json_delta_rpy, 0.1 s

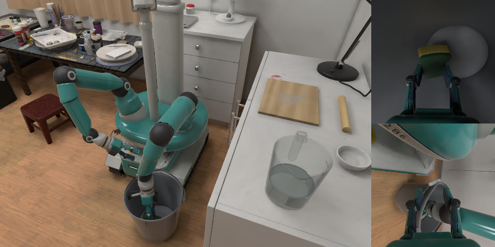R 311 10 327, -31 76 -57, -14 56 82, 46. L 474 172 116, 30 23 -93, -89 -28 -35, 46. Camera 1038 575 1254, -72 -29 -63, -37 93 0

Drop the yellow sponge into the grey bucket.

{"left": {"position": {"x": 0.3, "y": 0.0, "z": -2.9}, "grip": 0.47}}
